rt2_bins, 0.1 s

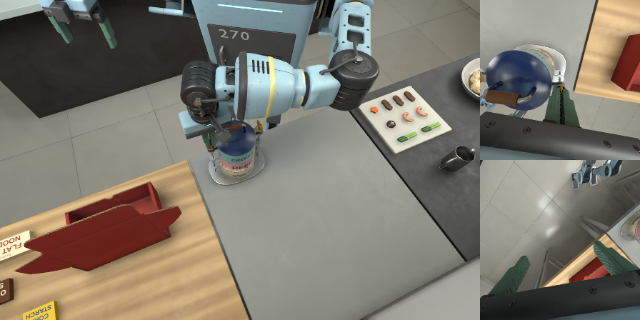R 309 -380 339, 0 1 -100, 0 100 1, 110. L 460 -49 189, -1 0 -100, 51 -86 0, 3. Base. Camera 837 105 817, -47 -9 -88, -18 98 -1

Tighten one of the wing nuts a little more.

0 128 128 128 128 128 128 0 128 128 128 128 128 135 255 128 128 128
